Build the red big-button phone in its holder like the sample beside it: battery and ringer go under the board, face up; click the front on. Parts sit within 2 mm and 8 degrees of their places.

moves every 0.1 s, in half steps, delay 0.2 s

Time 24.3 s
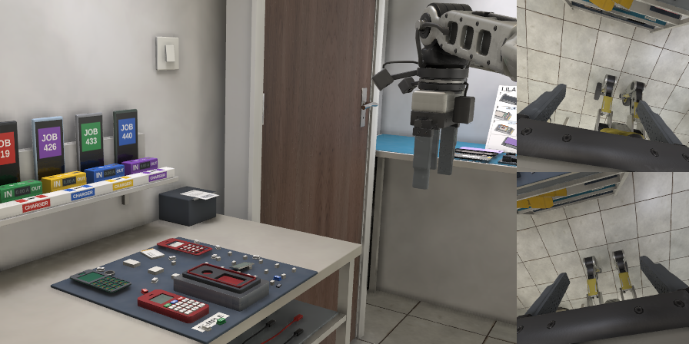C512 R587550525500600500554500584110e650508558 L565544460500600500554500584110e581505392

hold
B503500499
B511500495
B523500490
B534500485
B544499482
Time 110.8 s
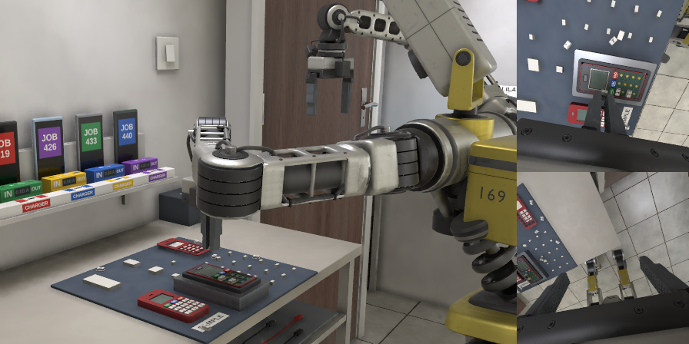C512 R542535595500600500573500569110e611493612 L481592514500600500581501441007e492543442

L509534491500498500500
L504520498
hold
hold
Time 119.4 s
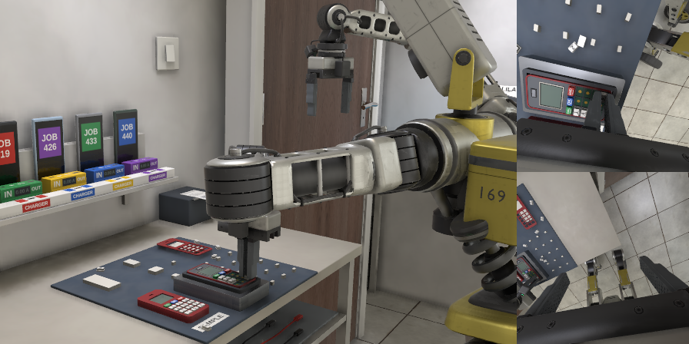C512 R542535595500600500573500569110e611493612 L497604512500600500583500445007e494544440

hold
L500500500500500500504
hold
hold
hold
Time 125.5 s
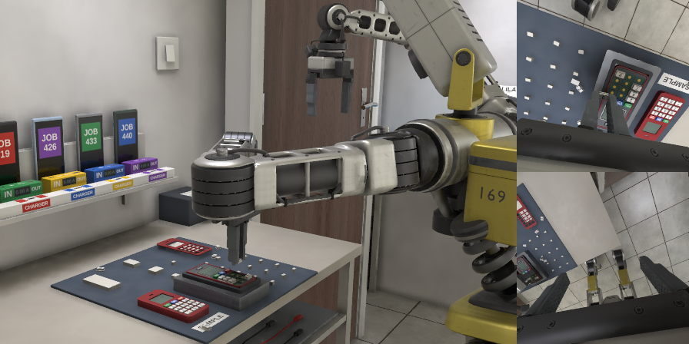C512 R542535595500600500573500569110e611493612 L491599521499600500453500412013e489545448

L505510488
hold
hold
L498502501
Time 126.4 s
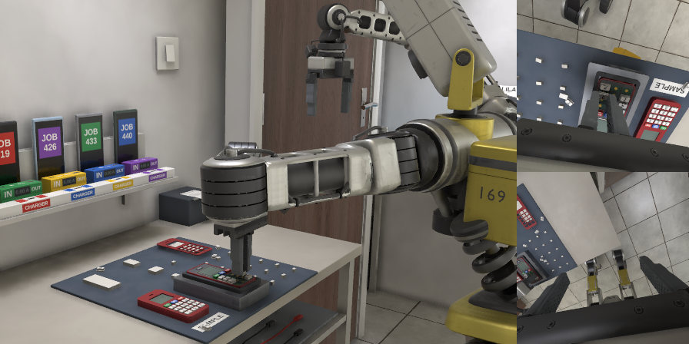C512 R542535595500600500573500569110e611493612 L494603514500600500445500417013e492544442

L500504500
L500504500
hold
hold
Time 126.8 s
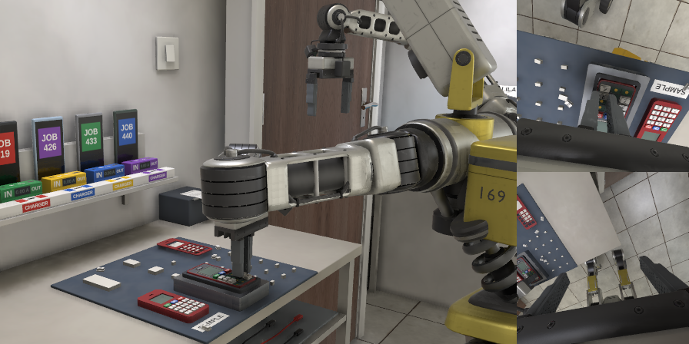C512 R542535595500600500573500569110e611493612 L494604514500600500445500417013e493544442

L500500500501500502504
hold
hold
L500494500
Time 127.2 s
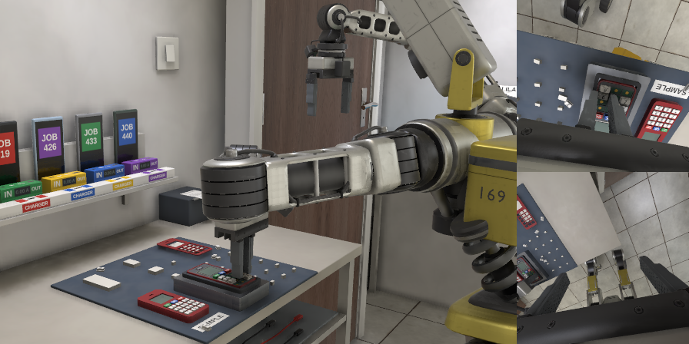C512 R542535595500600500573500569110e611493612 L494604514500600500445500417017e493544442

L497486504499500498504
L492480520500498500500
L484478542500494500500
L477482568500490500500e459506569
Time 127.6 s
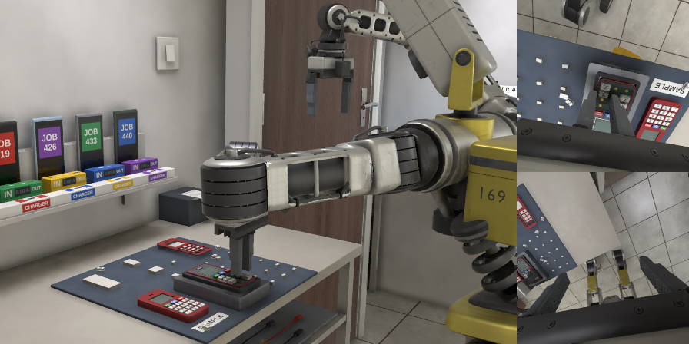C512 R542535595500600500573500569110e611493612 L494603514500600500445500417021e492544442

L468490589500486500500
L464498603498484501500
L460504609500484500500
L460512612501484502500
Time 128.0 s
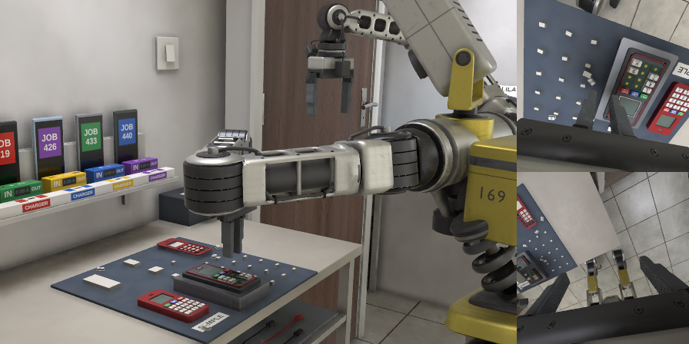C512 R542535595500600500573500568110e611493612 L488599531500600500452500412021e485546456

L460520609501484502500
L468528594500486500500
L474534570501490502500e500510568
L482536543501494502500e502506542
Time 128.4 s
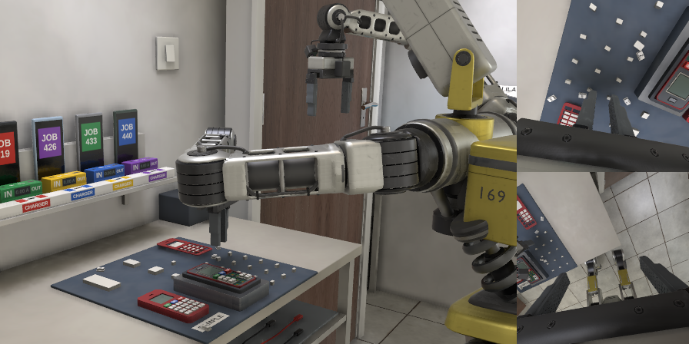C512 R542535595500600500573500568110e611493612 L480602554500600499463500407021e479549480

L490532523
L497520508
hold
L499500498
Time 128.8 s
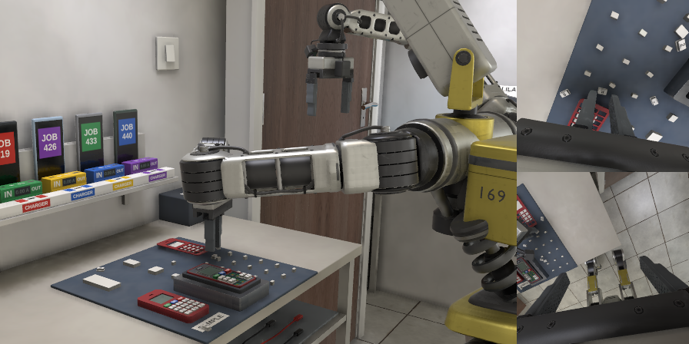C512 R542535595500600500573500569110e611493612 L477609563500600499466499406021e480551491

hold
hold
hold
L500506500
L501512502500498500500
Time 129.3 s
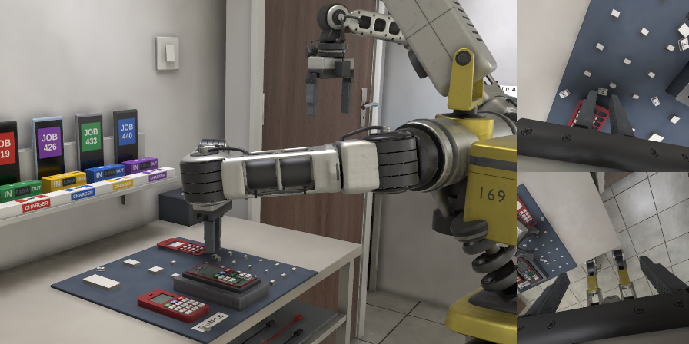C512 R542535595500600500573500569110e611493612 L477609562500600500466500406021e480552491

L501516502
L500514500
L500508500
L500506500
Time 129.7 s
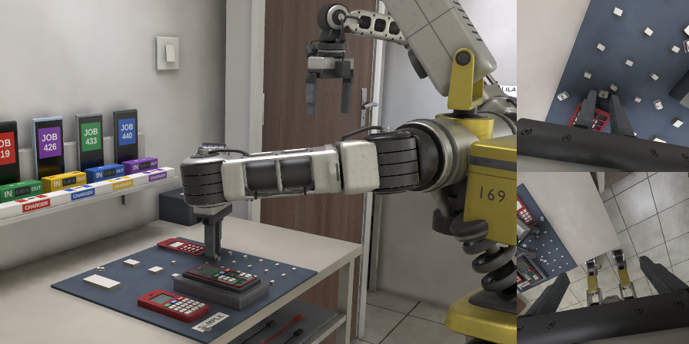C512 R542535595500600500573500568110e611493612 L477612563500600500467500406021e480553491

hold
L500502500500500500490
hold
hold
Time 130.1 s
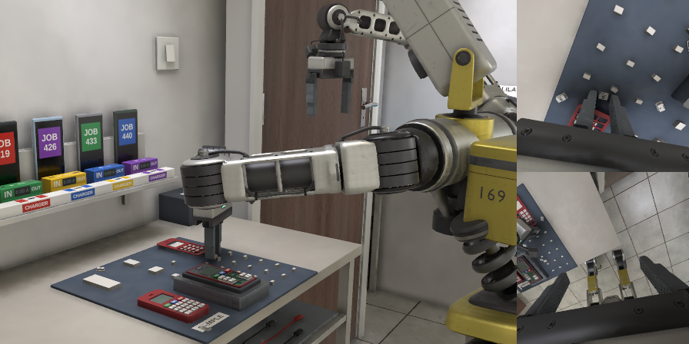C512 R542535595500600500573500568110e611493612 L477613563500600500467500406021e480553491

hold
L500498500
L500492500
L501484497
L503472492500502500500
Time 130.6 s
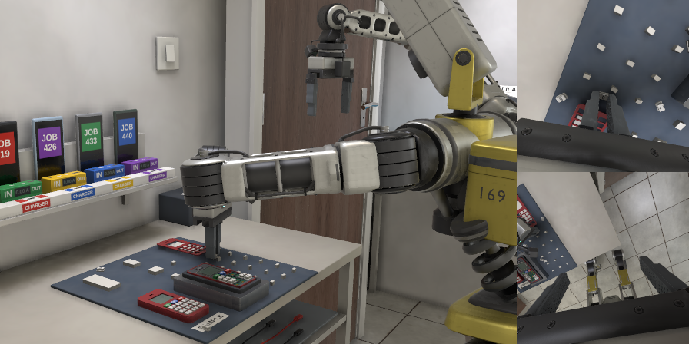C512 R542535595500600500573500568110e611493612 L477612563500600500467500406013e480553491

L506460481502504499500
L514456454500506500500
L523458427500510500500
L530466403500516500500
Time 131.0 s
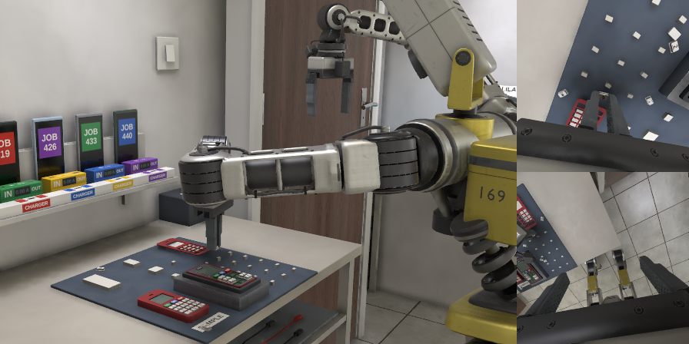C512 R542535595500600500573500568110e611493612 L478606560500600500465500406013e479551488

L536476388499518498500
L537488381499518498500
L536496384499518498500
L534504401499516498500
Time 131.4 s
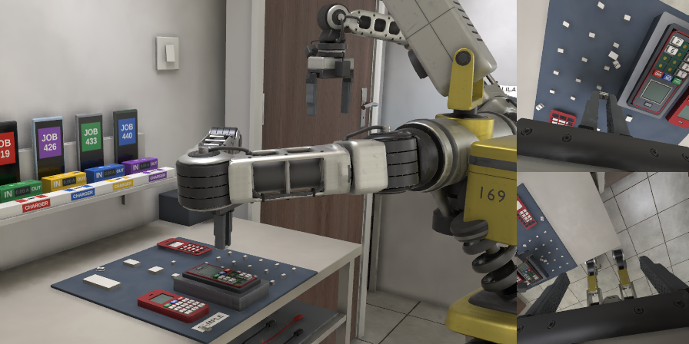C512 R542535595500600500573500569110e611493612 L484599538500600500455500411013e481548469

L526510421499512498500
L515516447497508499500
L510518468
L504510486500502500500
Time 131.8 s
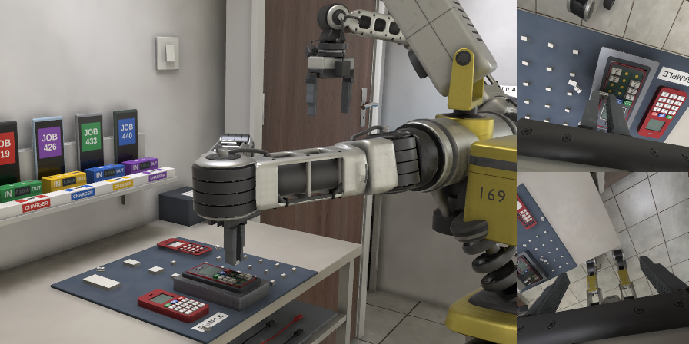C512 R542535595500600500573500568110e611493612 L491600518500600500446500416013e489545448

hold
L500500500
hold
L500502500
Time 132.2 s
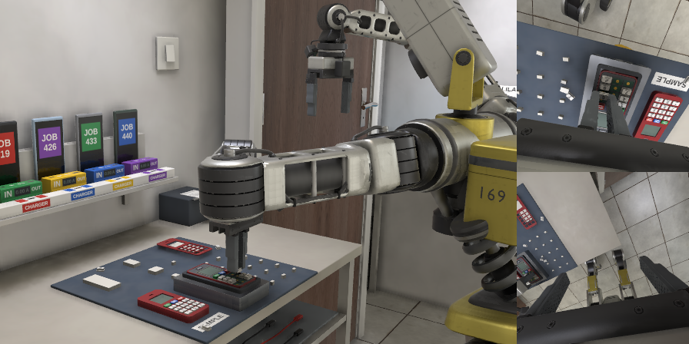C512 R542535595500600500573500568110e611493612 L491602516500600500445500417013e492544444

L499504503
L499506503
L500506500
L499506498
L499504498
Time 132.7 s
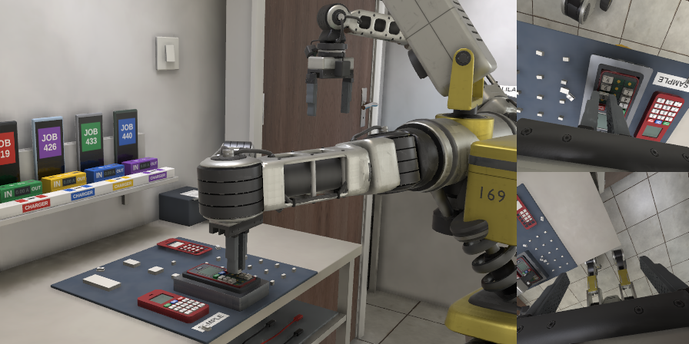C512 R542535595500600500573500568110e611493612 L491603516500600500445500417013e491545444

hold
L500504500
hold
hold
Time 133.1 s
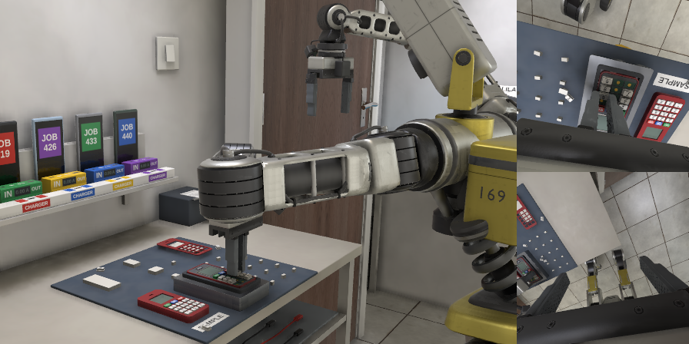C512 R542535595500600500573500569110e611493612 L491604516500600500445500417013e491545444

hold
L500500500500500500504
hold
L500498500
L500490500
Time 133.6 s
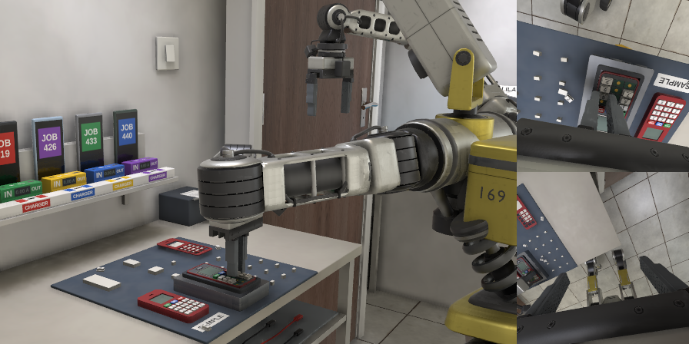C512 R542535595500600500573500569110e611493612 L491604516500600500445500417015e491545444

L502484508500492500483
L504482520500480500500
L508486537500464500500
L512492548500450500500e472504549
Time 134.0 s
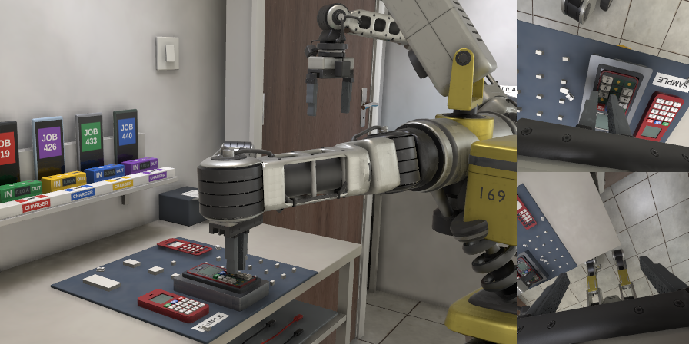C512 R542535595500600500573500569110e611493612 L491602516500600500446500416003e491545444

L515502558500442500500
L514510565500436500500
L515522562500436500500
L512532553500444500500
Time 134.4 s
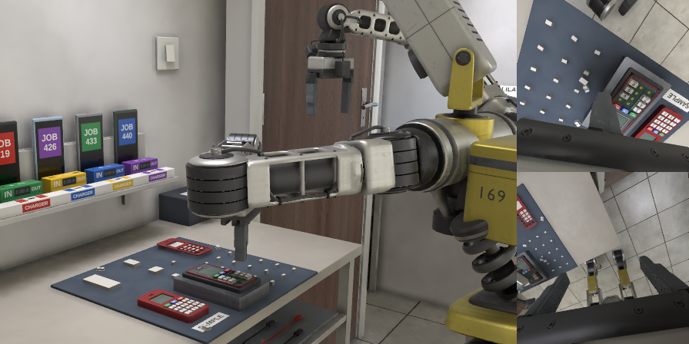C512 R542535595500600500573500568110e611493612 L494600526500600500477500403000e486546454

L508536537500460500500
L505534522500478500500
L503524510502490499500
L501512502
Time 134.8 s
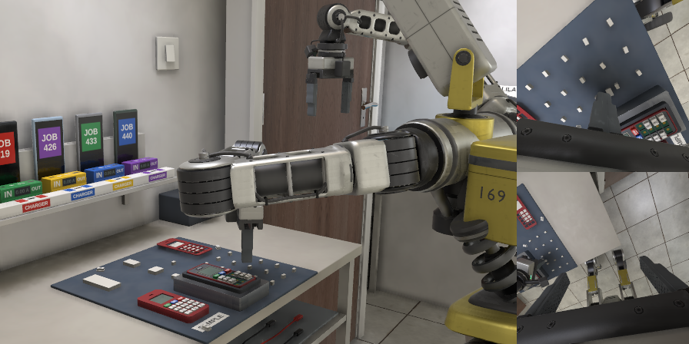C512 R542535595500600500573500569110e611493612 L496607537500600500517500401000e482550467

hold
hold
L500504500
L501508502
